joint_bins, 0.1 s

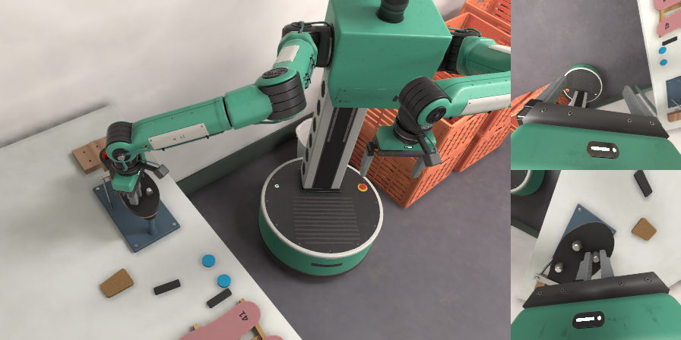R joints 110 11 109 80 66 72 16, 498 -698 174, 0 0 -100, 98 -18 0, 16. L joints 117 2 -93 72 -64 96 -109, 570 -97 386, 0 0 -100, 0 -100 0, 110. Torso joints 607. Base. Camera 1189 -475 1125, -64 8 -77, 3 100 7

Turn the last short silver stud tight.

126 127 126 127 129 131 170 15 128 128 128 128 128 128 128 255 127 128 128 128
